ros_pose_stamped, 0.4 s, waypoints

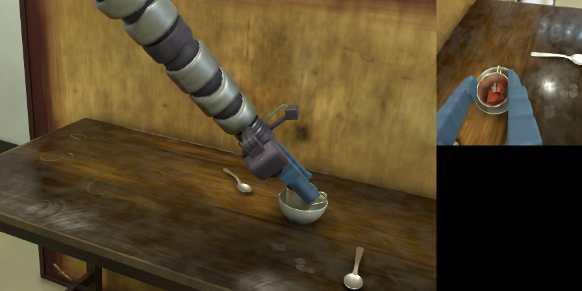R 867 40 81, 67 -23 -71, -33 -95 1, 66. Camera 305 -834 592, 34 86 -37, 94 -34 6
pose: {position: {x: 0.8667, y: 0.0403, z: 0.0808}, orientation: {x: 0.911, y: -0.151, z: 0.378, w: 0.066}}
gripper: {position: 0.0656}

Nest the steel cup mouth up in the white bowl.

pose: {position: {x: 0.8697, y: 0.0394, z: 0.0638}, orientation: {x: 0.910, y: -0.148, z: 0.383, w: 0.064}}
gripper: {position: 0.0807}
